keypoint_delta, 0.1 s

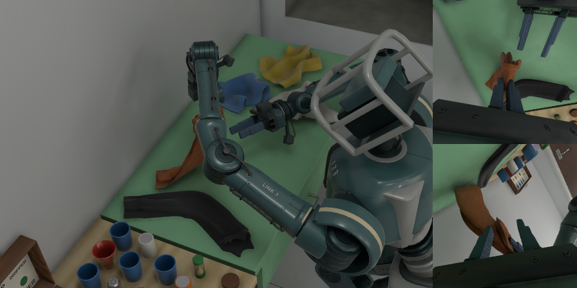R -42 1256 1377, -86 1 -51, 46 -40 -79, 45. L -123 1179 1377, -6 99 9, 51 11 -85, 7. Base. Camera 2174, -6 68 73, 100 8 0

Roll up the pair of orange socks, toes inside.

R500500500 L506493509492499513497498506
